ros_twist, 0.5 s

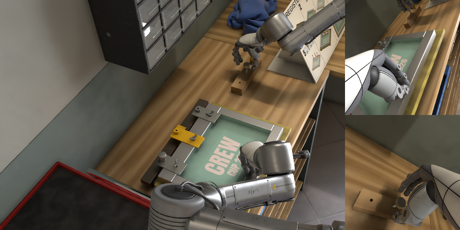R 631 -518 879, 0 0 -100, 95 -30 0, 45, tips 14 20 134, 25 81 136, 7 82 135, -11 43 71. L 436 -85 878, 1 -1 -100, -74 67 -1, 0, tips 18 -44 133, 24 -56 134, 6 -58 134, -11 -61 131. Base. Camera 222 631 1926, 38 -57 -73, -88 -45 -11

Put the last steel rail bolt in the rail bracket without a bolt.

right_twist: {linear: {x: 0.000, y: 0.000, z: 0.000}, angular: {x: 0.00, y: 0.00, z: -0.01}}
right_gripper: {position: 0.018}
right_thumb: {thumb_x: 0.006, thumb_y: 0.031, thumb_z: 0.000}
right_index: {index_x: 0.000, index_y: -0.023, index_z: 0.000}
right_middle: {middle_x: 0.000, middle_y: -0.031, middle_z: 0.000}
right_ring: {ring_x: 0.000, ring_y: 0.000, ring_z: 0.000}
left_twist: {linear: {x: 0.000, y: 0.000, z: 0.000}, angular: {x: 0.00, y: 0.00, z: 0.00}}
left_gripper: {position: 0.000}
left_thumb: {thumb_x: -0.002, thumb_y: 0.005, thumb_z: 0.002}
left_index: {index_x: 0.002, index_y: -0.002, index_z: 0.002}
left_middle: {middle_x: 0.000, middle_y: 0.000, middle_z: 0.000}
left_ring: {ring_x: 0.000, ring_y: 0.000, ring_z: 0.000}
cmd_vel: {linear: {x: 0.000, y: 0.000}, angular: {z: 0.000}}
